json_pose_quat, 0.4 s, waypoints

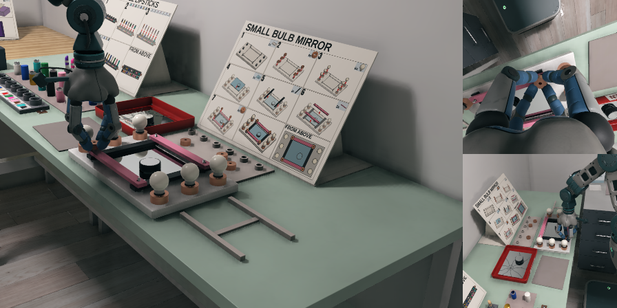R 402 -11 64, 0 0 -100, 91 42 0, 20, tips 0 -19 157, 20 0 157, 0 21 157, -19 0 157. Camera -69 -1047 501, 58 72 -38, 79 -62 4
{"arm": {"position": [0.402, -0.011, 0.064], "rotation": [0.000, -0.539, -0.842, 0.001], "gripper": 0.020, "thumb": [0.000, -0.019, 0.157], "index": [0.020, 0.000, 0.157], "middle": [0.000, 0.021, 0.157], "ring": [-0.019, 0.000, 0.157]}}

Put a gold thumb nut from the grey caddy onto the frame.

{"arm": {"position": [0.402, -0.011, 0.059], "rotation": [0.000, -0.539, -0.842, 0.002], "gripper": 0.021, "thumb": [0.000, -0.020, 0.157], "index": [0.021, 0.000, 0.157], "middle": [0.000, 0.022, 0.157], "ring": [-0.021, 0.000, 0.157]}}
